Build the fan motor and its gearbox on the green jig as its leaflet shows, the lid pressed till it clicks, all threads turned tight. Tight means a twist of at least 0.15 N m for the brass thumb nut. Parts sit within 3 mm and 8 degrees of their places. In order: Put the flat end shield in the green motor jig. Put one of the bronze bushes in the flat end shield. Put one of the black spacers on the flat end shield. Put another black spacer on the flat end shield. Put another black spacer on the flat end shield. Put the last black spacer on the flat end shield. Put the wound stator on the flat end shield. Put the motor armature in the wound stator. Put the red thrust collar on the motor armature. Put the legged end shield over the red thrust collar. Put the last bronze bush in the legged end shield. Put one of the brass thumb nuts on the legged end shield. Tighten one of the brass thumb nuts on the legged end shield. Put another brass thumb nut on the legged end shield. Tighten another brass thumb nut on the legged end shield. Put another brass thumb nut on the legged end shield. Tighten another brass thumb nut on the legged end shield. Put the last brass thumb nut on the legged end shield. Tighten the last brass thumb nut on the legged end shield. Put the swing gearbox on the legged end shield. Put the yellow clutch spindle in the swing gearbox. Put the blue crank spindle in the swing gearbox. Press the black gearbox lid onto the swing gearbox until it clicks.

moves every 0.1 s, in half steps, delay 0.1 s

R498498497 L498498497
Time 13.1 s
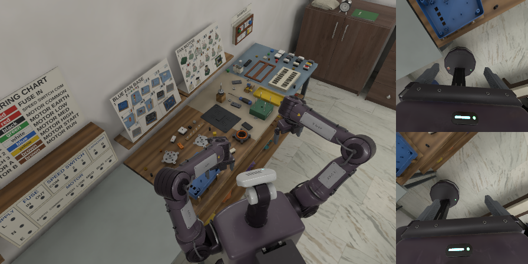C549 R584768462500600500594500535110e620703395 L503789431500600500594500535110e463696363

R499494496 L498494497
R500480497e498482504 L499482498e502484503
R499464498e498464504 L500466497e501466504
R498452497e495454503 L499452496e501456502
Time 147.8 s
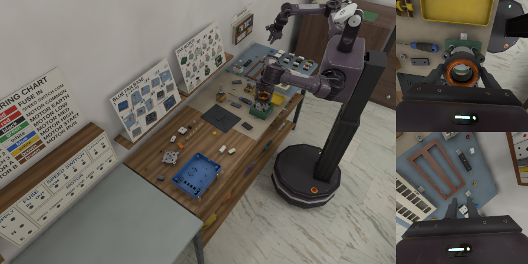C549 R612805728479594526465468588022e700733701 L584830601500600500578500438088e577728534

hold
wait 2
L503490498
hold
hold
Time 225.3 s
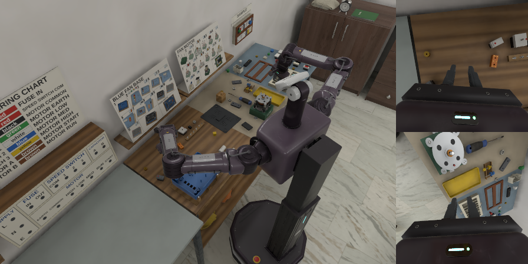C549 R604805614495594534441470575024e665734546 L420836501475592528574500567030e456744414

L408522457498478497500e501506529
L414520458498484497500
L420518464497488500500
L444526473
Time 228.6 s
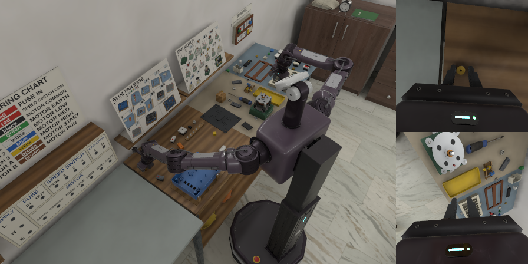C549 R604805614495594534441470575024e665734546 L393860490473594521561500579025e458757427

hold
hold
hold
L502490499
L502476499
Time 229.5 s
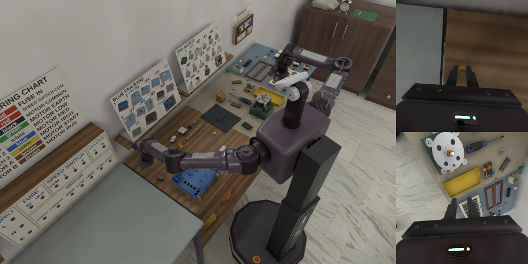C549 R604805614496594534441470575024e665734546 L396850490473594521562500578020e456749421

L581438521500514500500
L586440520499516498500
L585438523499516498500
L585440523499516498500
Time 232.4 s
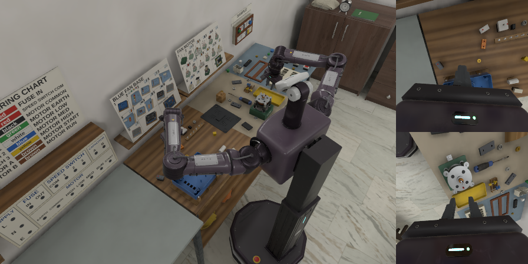C549 R587805596498598519441483579031e653727552 L437806491482597517583505556000e459732406

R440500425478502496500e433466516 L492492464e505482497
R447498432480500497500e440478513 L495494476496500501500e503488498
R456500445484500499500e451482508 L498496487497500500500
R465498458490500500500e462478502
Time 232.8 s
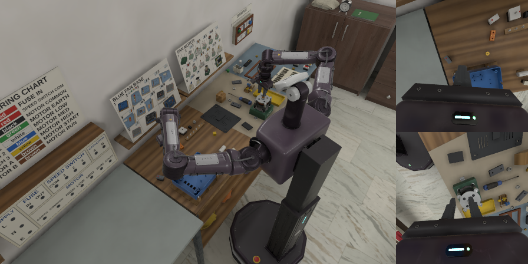C549 R574805581500600503442497581031e641721554 L435805484483598512584508554000e460730404

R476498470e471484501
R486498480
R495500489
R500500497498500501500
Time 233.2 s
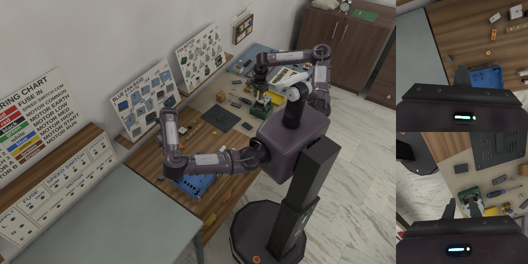C549 R569805575501600501442500581031e638719554 L434805484483598512584508554000e460730404

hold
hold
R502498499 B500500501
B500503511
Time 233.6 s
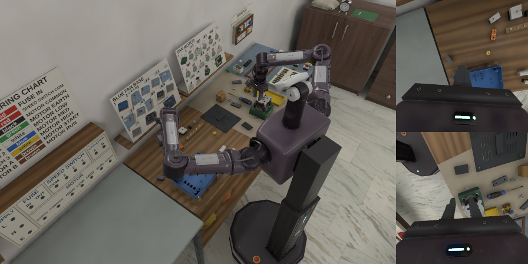C549 R568805575500600500442500581031e638719554 L435805484483598512584508554000e460730404

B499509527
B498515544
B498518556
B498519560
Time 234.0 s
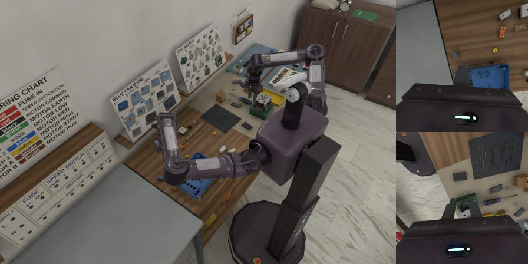C549 R553805570500600499434500575031e619719556 L428805467482598510578509562000e461730385

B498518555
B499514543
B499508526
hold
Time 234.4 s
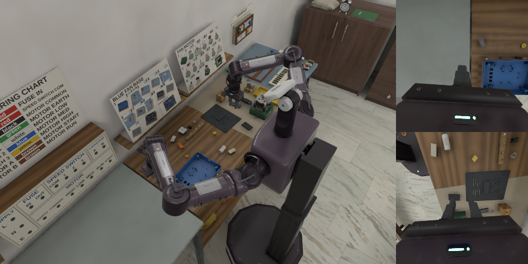C549 R527805557501600500423500564031e599719555 L419805436481598508568508573000e465730365

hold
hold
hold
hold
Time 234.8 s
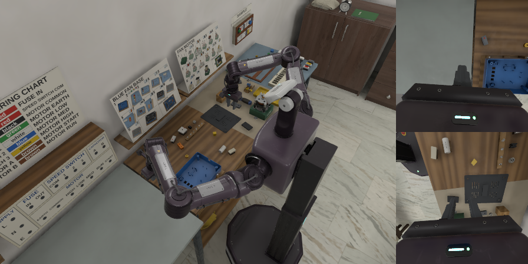C549 R528805558500600500423500564031e599719555 L421805437480598507568508573000e465730365

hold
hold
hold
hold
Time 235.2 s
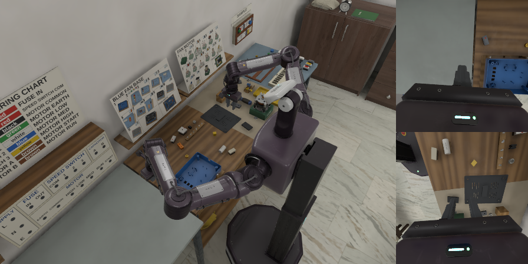C549 R527805557500600500423500564031e599719555 L420805436481598507567508573000e465730365

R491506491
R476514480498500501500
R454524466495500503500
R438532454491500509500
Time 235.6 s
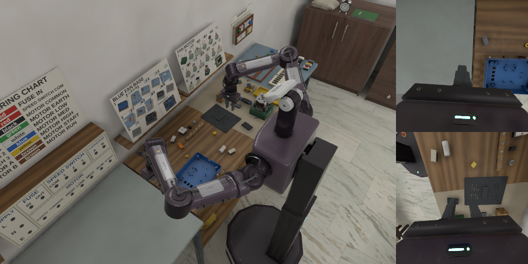C549 R523807555500600499423500564031e594720555 L420805436481598507567508573000e465730365

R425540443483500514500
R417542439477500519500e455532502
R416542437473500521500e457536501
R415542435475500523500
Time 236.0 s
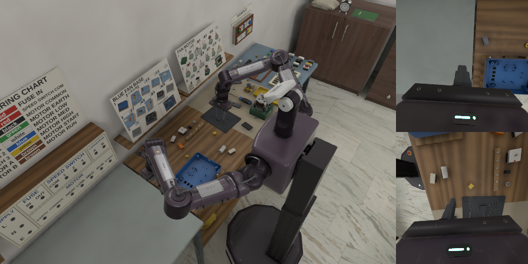C549 R505816543489598486423501564031e584726555 L420805436481598507567508573000e465730365

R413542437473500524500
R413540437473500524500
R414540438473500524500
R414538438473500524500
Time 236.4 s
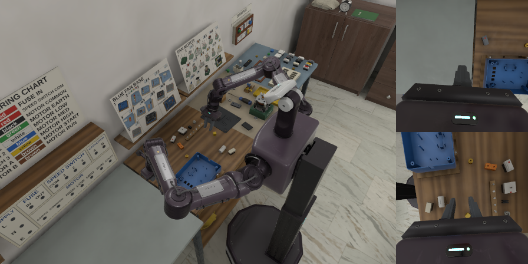C549 R485826529473590467423500564031e575739555 L420805436481598507567508573000e465730365

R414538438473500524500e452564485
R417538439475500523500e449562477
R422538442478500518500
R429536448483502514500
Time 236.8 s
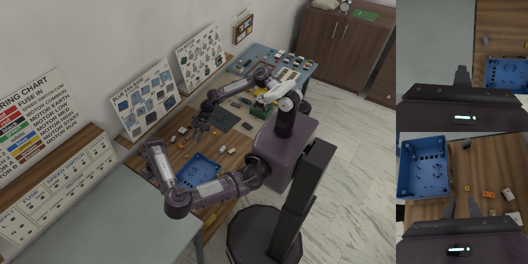C549 R466835516460577450423501563031e564752551 L420805436481598507567508573000e465730365

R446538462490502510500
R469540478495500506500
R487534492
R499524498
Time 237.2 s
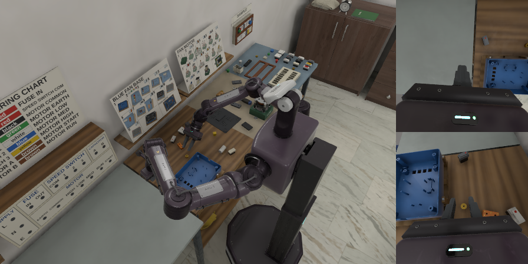C549 R455844509456571445423501563031e557761545 L420805436481598507567508573000e465730365

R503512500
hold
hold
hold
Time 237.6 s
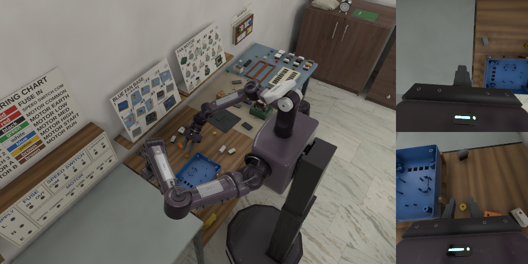C549 R455846509455571445423500564031e557762544 L420805436481598507567508573000e465730365

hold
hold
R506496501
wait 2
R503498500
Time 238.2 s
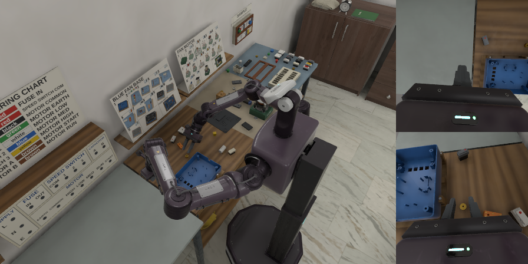C549 R455846509455571445423500564031e557762545 L420805436481598507567508573000e465730365

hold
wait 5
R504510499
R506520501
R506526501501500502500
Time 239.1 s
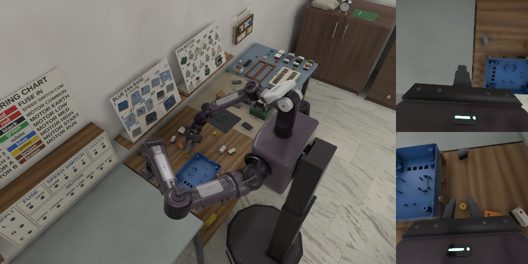C549 R456849509455571445423500564031e557763544 L420805436481598507567508573000e465730365

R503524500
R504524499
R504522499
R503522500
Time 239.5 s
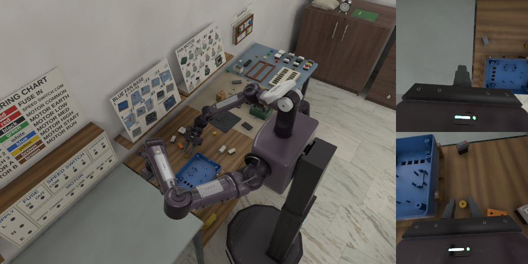C549 R456853509455571446423500564031e556766543 L420805436481598507567508573000e465730365

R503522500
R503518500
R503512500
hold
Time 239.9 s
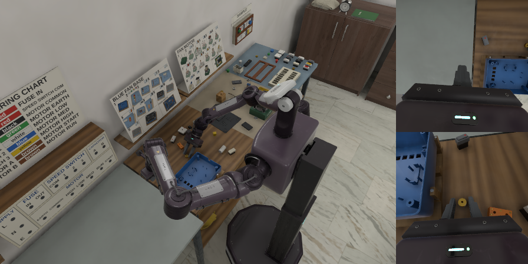C549 R456858509455571446423500564031e555769541 L420805436481598507567508573000e465730365

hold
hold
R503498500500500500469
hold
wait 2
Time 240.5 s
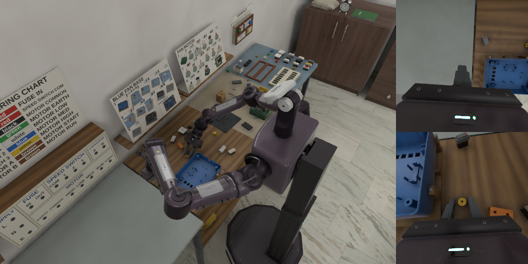C549 R456859509455571446423500564031e555769541 L420805436481598507567508573000e465730365

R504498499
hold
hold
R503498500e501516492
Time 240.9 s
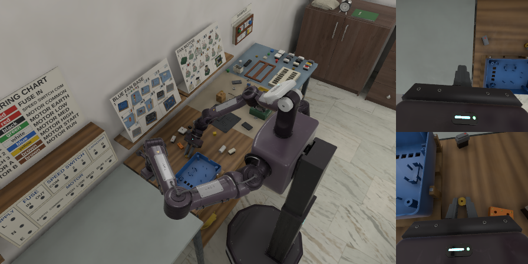C549 R456859509455571446423500564019e555769541 L420805436481598507567508573000e465730365

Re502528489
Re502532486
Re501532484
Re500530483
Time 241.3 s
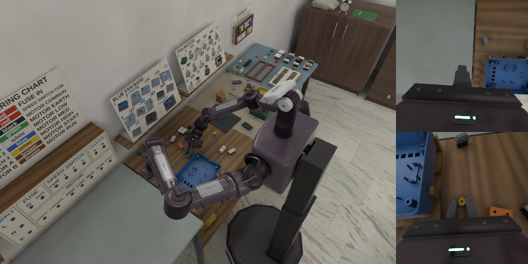C549 R456859509455571446423500564019e557775539 L420805436481598507567508573000e465730365

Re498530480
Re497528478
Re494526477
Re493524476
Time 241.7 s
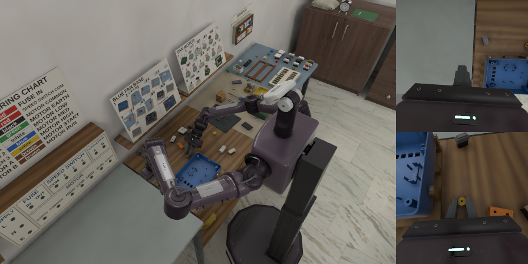C549 R456859509455571446423500563019e557780537 L420805436481598507567508573000e465730365

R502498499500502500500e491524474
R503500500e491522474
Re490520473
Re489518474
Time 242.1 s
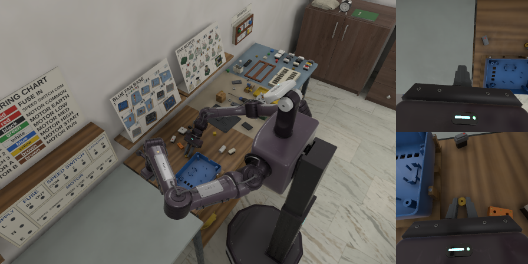C549 R456859509454571446423500564019e557787531 L420805436481598507567508573000e465730365

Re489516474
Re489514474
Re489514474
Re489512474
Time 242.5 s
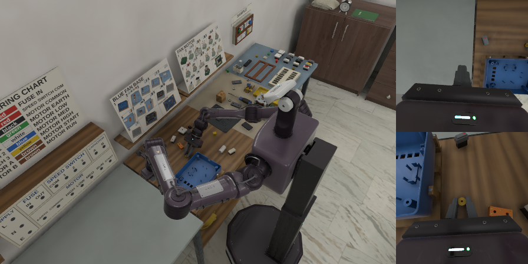C549 R456859509455571446423500564019e556792526 L420805436481598507567508573000e465730365

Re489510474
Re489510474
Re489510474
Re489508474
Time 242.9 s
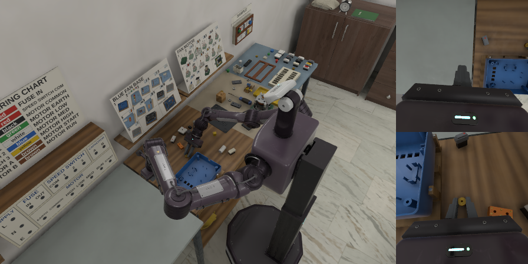C549 R456858509455571446423500564019e556795521 L420805436481598507567508573000e465730365

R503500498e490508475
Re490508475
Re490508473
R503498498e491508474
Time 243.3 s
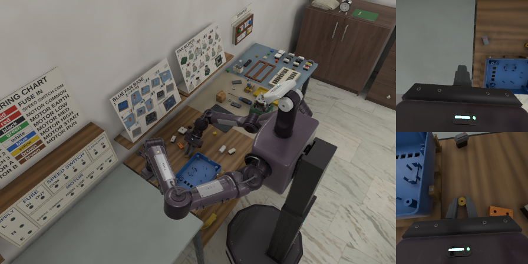C549 R456858509454571446423499564019e555798515 L420805436481598507567508573000e465730365

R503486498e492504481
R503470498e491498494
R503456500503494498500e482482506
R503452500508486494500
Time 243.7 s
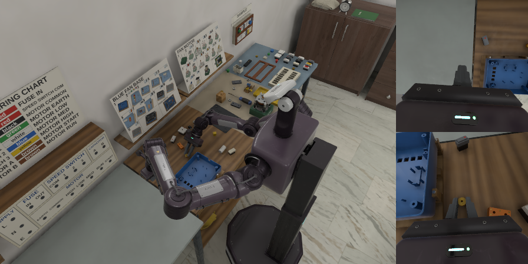C549 R456854509456572446422500563019e554799512 L420805436481598507567508573000e465730365

R502460499513478491500
R504476499516472488500
R506486501519470489500
R505490504520470491500
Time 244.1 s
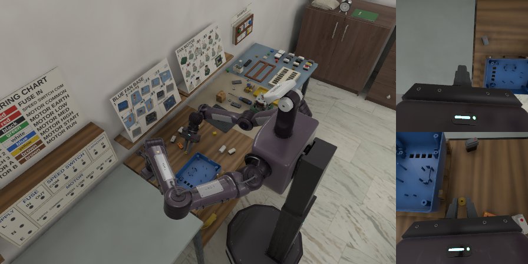C549 R456848509473581448411500546019e545786517 L420805436481598507567508573000e465730365

R505492504521470492500e460430502
R504492502523470494500e469448490
R504494499523470494500e476466483
R503494500523470494500e481480479
